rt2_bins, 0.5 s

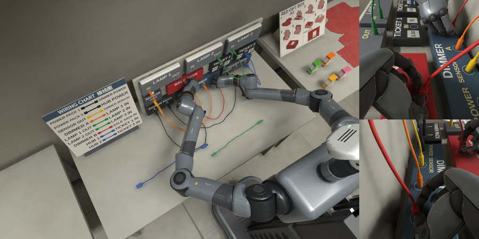R 743 -93 46, 79 6 -61, 10 97 23, 0, tips 17 34 108, 25 55 110, 6 45 63, -14 43 56. L 740 98 153, 78 -1 -62, -15 97 -21, 0, tips 17 -34 109, 25 -55 109, 6 -45 64, -14 -43 56. Base. Camera 122 504 1279, 37 -22 -90, -50 -86 0

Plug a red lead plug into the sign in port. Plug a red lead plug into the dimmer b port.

0 128 128 128 128 128 128 255 127 126 130 128 130 130 128 128 128 128 128 128 123 127 128 128 128 128 255 128 128 128 128 128 128 128 128 128 128 128 128 128 128 128
